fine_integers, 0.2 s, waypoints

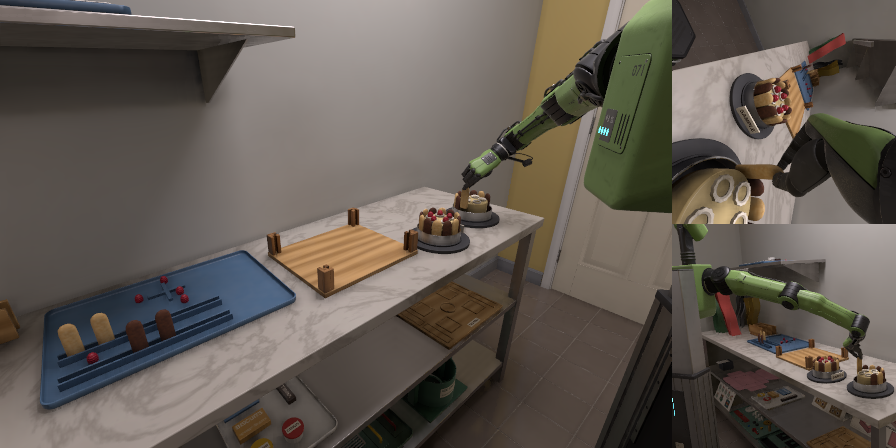R 222 -727 959, 47 -34 -82, 59 81 0, 1, tips 16 34 124, 16 55 126, 7 45 63, -10 43 56. Base. Camera 345 518 1323, 26 -88 -39, -96 -27 -3
22205,-72657,95919,7861,24178,-2458,53,1551,3436,12418,1612,5478,12581,669,4499,6280,-1004,4325,5581,0,0,0

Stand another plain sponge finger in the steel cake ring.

22206,-72682,91519,7862,24182,-2455,0,1703,4434,12118,1717,4472,12250,667,4508,6283,-1000,4236,5575,-8,0,-11
